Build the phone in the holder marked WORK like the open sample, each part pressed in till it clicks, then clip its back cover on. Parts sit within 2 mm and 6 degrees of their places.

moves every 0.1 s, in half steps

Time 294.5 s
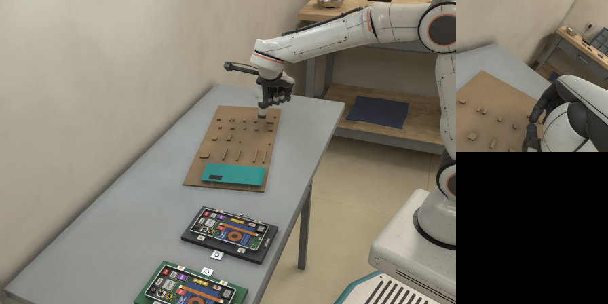C534 R521666542491600502527500596000t524554655i526579657m509562598r486558587l470557579e610570458

R491480398500504500500
R490484397499504499500
R490488394499504499500
R491490395497504500500
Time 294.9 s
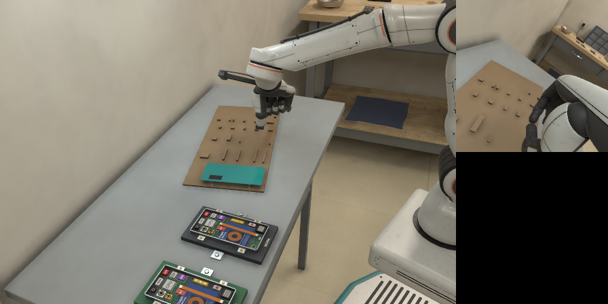C534 R519662518491599504531499595000t524554655i526579657m509563597r486558587l470557578e614569452

R490492394496504499500
R490494397496504499500
R490494394497504500500
R491496395499504499500
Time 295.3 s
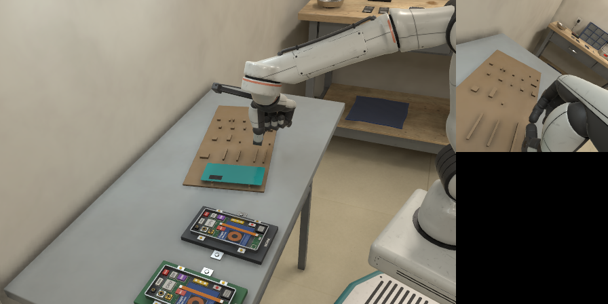C534 R516660495491599504534500594000t524554655i526579657m509563597r486558587l470557578e614568447

R491496395499504499500
R490498397496504499500
R490498397496504499500
R490500394497504500500
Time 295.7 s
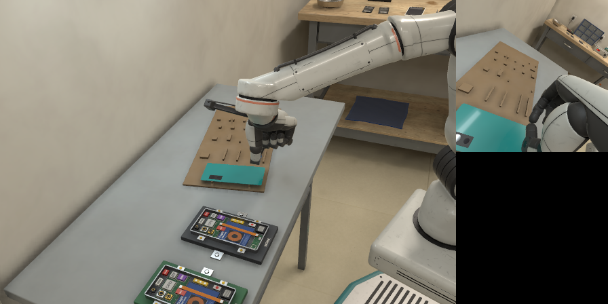C534 R514660472491600504537499593000t524554655i526579657m509563597r486558587l470557578e611569443

R490502397497504500500
R490502397
R489504395496504499500
R490504397497504500500
